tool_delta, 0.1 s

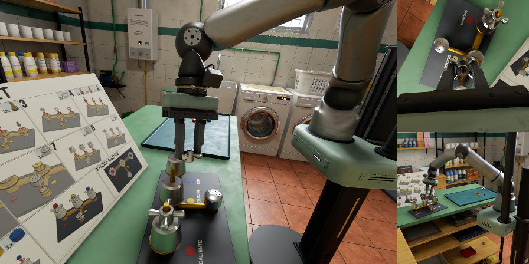R -4 198 349, 2 95 -30, -87 -12 -47, 31. Base. Camera 1210, 3 39 92, 100 -8 0

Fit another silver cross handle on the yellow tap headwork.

R509531496511481479469 B500500500
